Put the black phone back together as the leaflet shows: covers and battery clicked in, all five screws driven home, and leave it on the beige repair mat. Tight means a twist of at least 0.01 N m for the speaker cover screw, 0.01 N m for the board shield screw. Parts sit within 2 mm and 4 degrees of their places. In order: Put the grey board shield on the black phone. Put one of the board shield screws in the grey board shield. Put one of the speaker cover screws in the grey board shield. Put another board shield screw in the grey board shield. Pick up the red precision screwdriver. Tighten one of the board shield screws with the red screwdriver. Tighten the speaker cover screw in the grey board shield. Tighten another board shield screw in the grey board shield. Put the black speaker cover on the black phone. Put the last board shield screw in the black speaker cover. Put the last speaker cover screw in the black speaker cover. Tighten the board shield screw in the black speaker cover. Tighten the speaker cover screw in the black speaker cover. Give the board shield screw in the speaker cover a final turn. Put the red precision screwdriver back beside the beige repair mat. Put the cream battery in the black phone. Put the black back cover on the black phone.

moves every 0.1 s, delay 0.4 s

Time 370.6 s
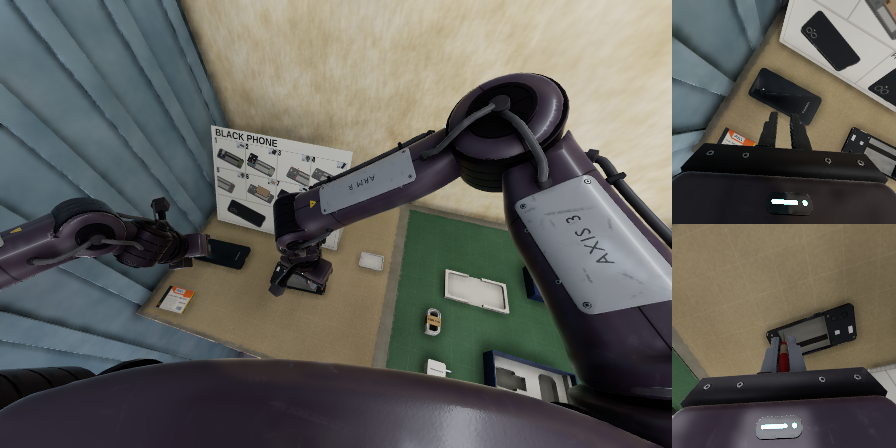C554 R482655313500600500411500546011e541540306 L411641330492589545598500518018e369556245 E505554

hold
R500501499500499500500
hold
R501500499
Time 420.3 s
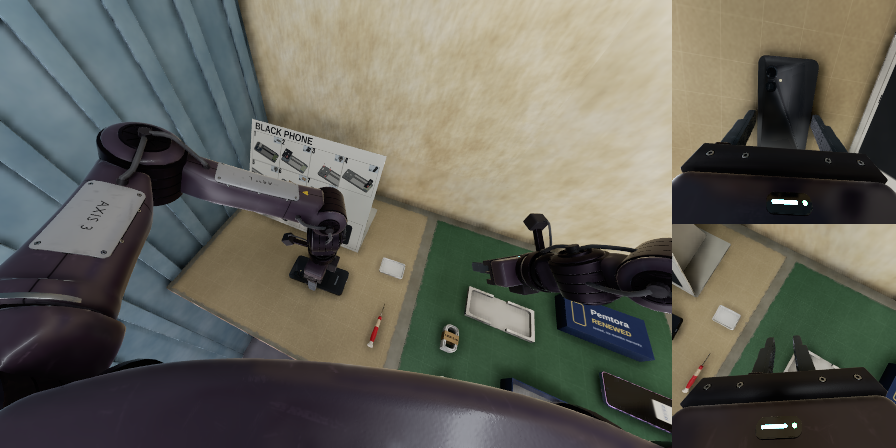C554 R583632317491587549598500518026e628554220 L485666325488599503535501594080e431559317 E505554

L499500499500500500460
L499500499500500500468
hold
hold
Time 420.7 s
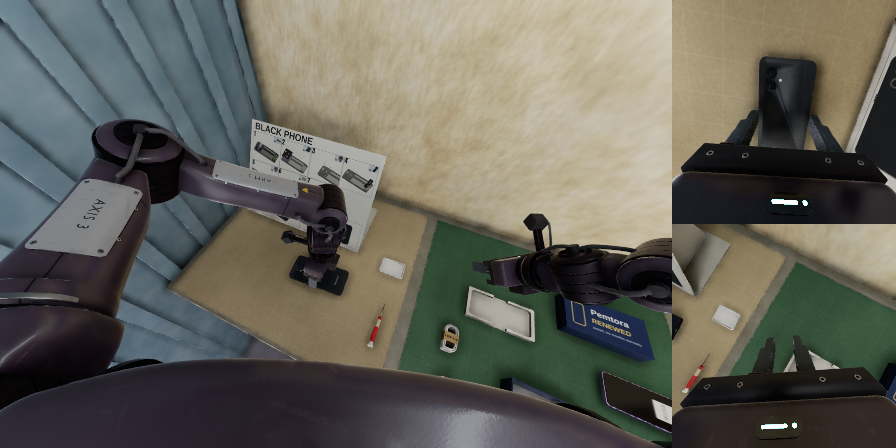C554 R584632317491587549598500518026e628554220 L485665325488599503534501594073e431558317 E505554

hold
L498499499
L495501500
L492503502
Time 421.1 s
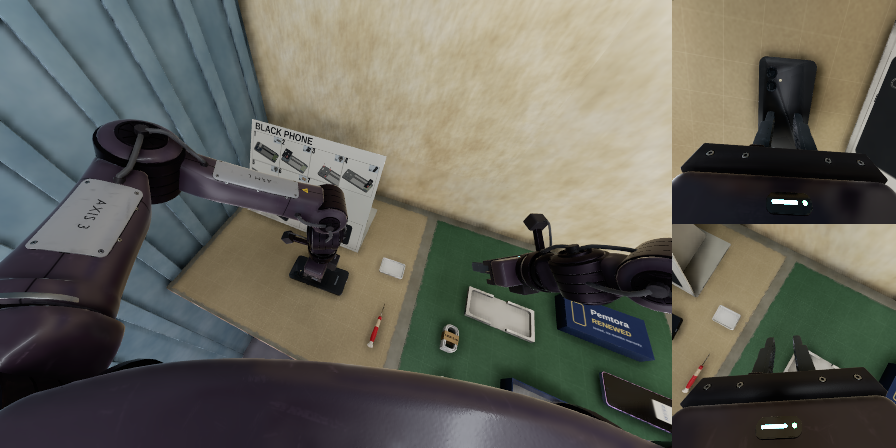C554 R584632317491587549598500518026e628554220 L485665325488599503534501594026e431558317 E505554

L494504501
L497503500
L499502499
hold
hold
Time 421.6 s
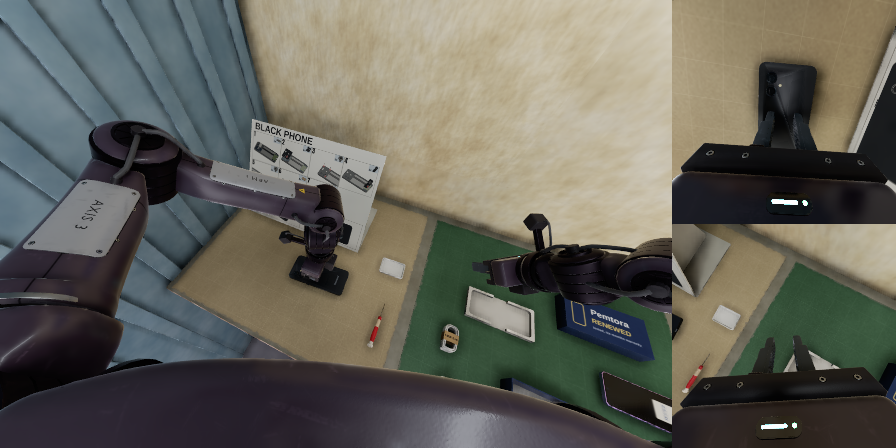C554 R583633317491587549598500518026e628554220 L483666326488599503535501594026e429558317 E505554

L499504499
L499505499
L499506499
L499508499
L499509499
L498509499
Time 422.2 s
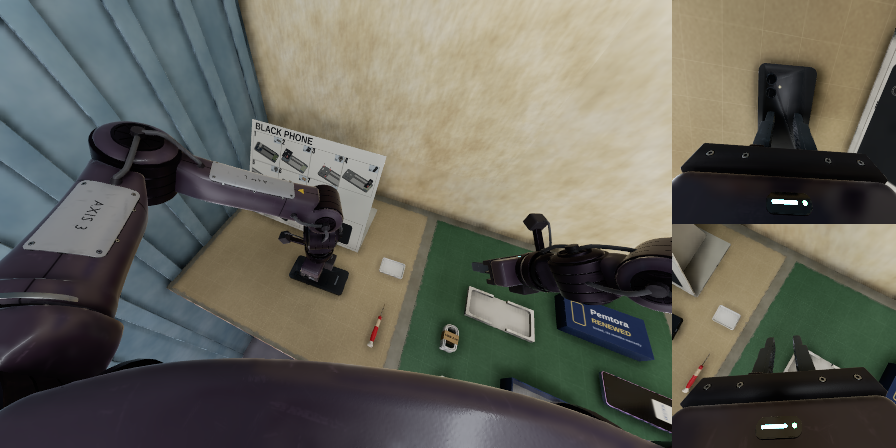C554 R584633317491587549598500518026e628554221 L483666326488599503534501594026e429558317 E505554

L498510499
hold
hold
L498503499
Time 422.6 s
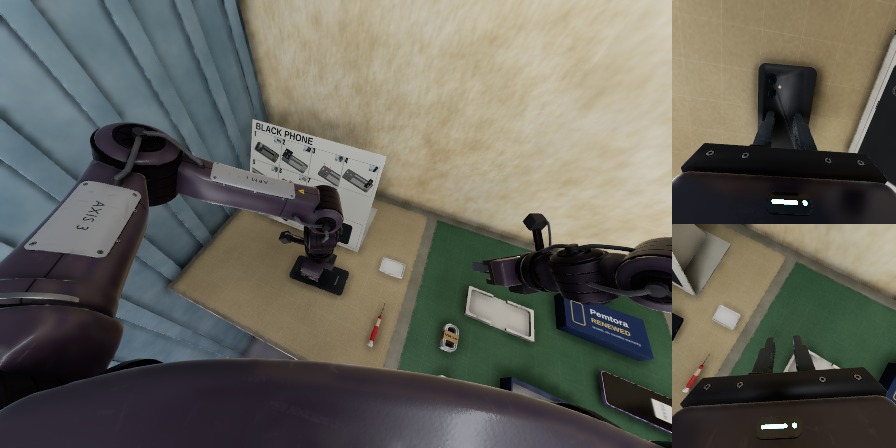C554 R584633317491586549598500518026e629554221 L483666327488599504535501594026e429559317 E505554

L498495499500500500534
L494484499502501499500
L489473499505501497500e481480497
L480468498509501494500
L472468498513502492500
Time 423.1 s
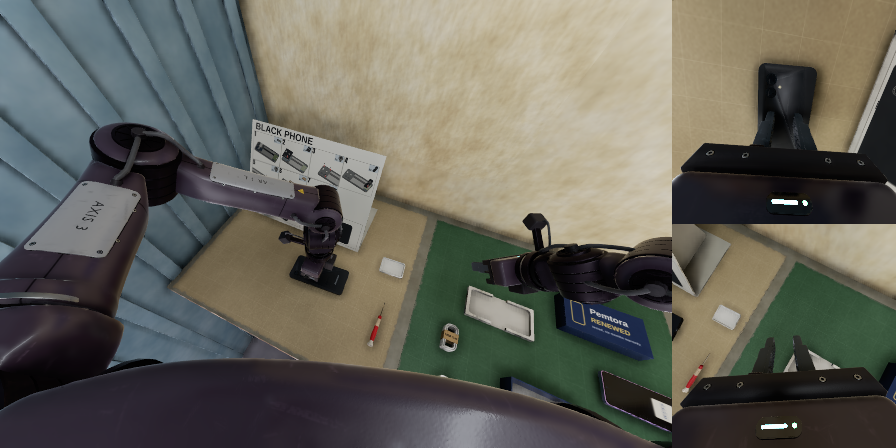C554 R584633317491587549598500518026e629554222 L483666327488599503535501594026e429559317 E505554

L469468499515502491500
L469468500515502491500
L469468499515502491500
L471469499514502491500
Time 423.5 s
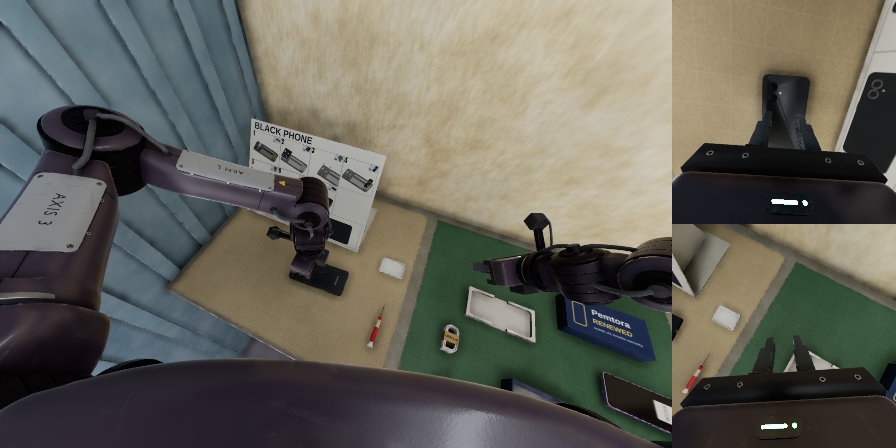C554 R583632316491587549598501518026e628554220 L478656326493599511536492593041e418551314 E505554

L476474499511502492500
L483482498508501495500
L490489499505501497500
L495494500503501498500
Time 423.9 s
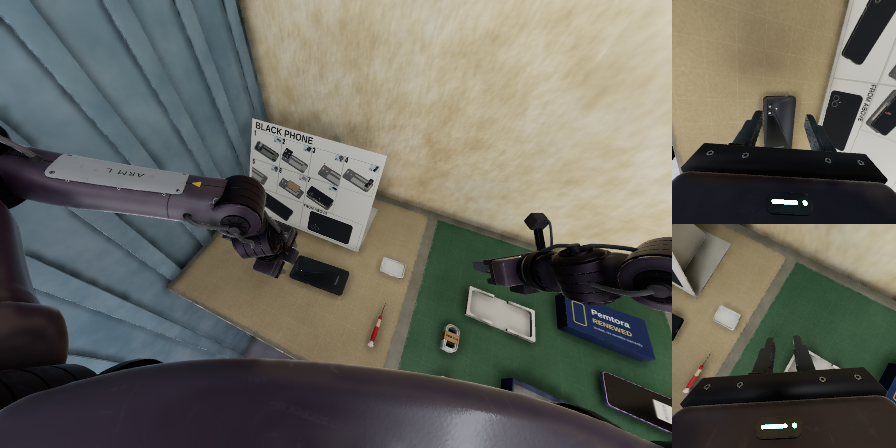C554 R584632317491587549598500518026e629554220 L467643326505595531536469588060e392545298 E505554

hold
hold
hold
hold
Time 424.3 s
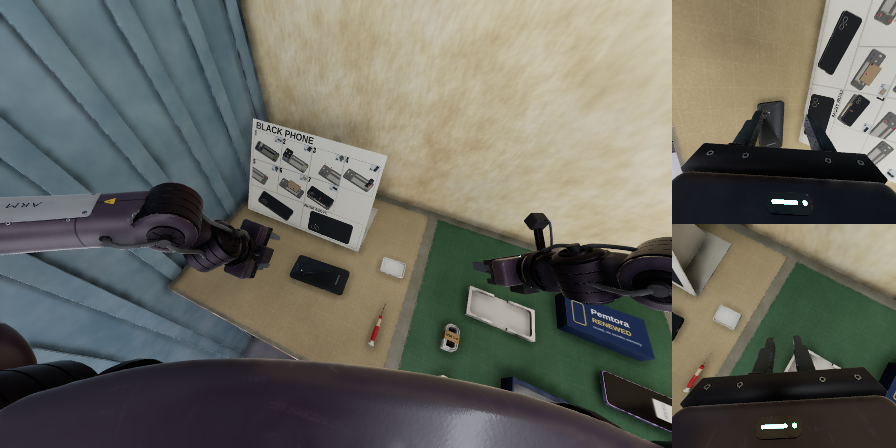C554 R584632317491586549598500518026e629554221 L458633326516588546534452581060e377548278 E505554

hold
hold
hold
hold
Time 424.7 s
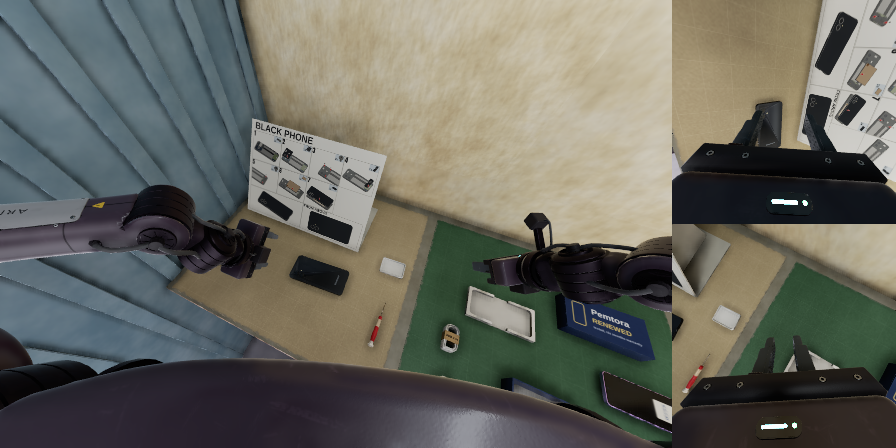C554 R584632317491587549598500518026e629554221 L457632326517587547534450580060e375548275 E505554

hold
hold
hold
hold
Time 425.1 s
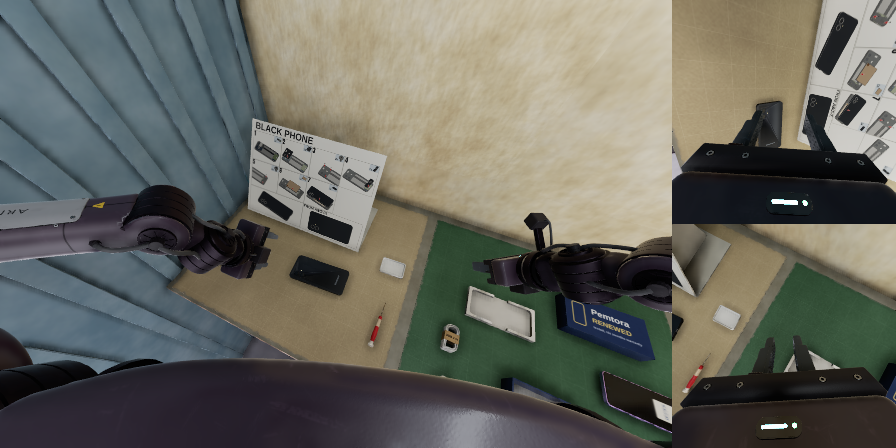C554 R584632317491587549598500518026e629554221 L457632326517587547534450580060e375548276 E505554

hold
hold
hold
hold
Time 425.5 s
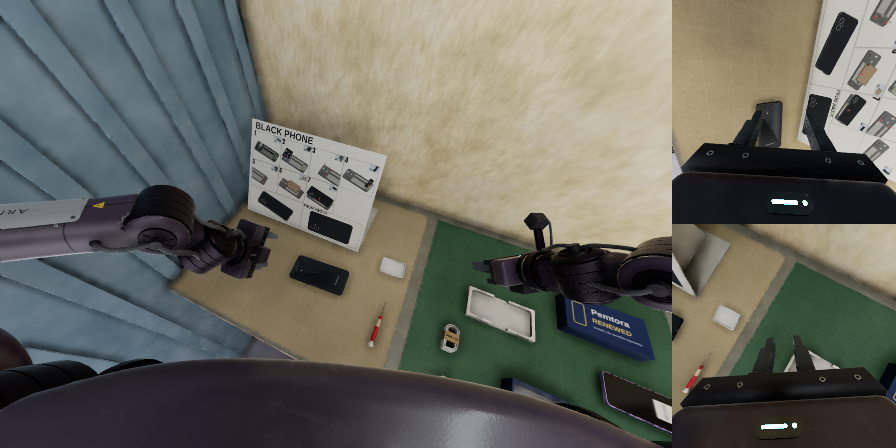C554 R584632317491587549598500518026e629554221 L457632326517587547534450580060e375548275 E505554

done
